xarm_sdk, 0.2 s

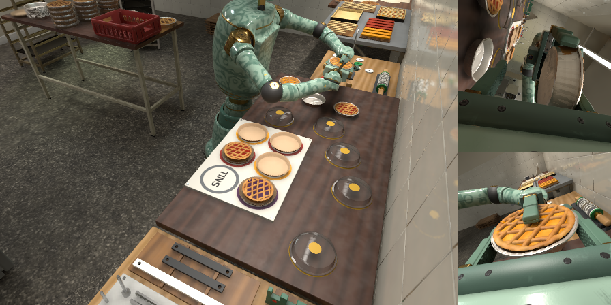R 540 4 164, 0 100 -4, 99 -1 -13, 106. L 537 3 138, 1 -100 0, 13 0 99, 85. Base. Camera 662 -1465 790, -33 67 -66, 89 45 0
right.set_servo_cartesian([539.8, 4.2, 164.2, -105.4, -82.2, 15.2])
right.set_gripper_position(817)
left.set_servo_cartesian([537.1, 3.0, 138.4, 90.1, 7.4, 0.7])
left.set_gripper_position(655)
base.move(0.0, 0.0, 0.0)

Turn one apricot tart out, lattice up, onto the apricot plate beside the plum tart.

right.set_servo_cartesian([539.3, 4.6, 165.4, -95.2, -68.5, 5.6])
right.set_gripper_position(803)
left.set_servo_cartesian([530.0, 2.9, 140.7, 90.4, 21.3, 0.8])
left.set_gripper_position(653)
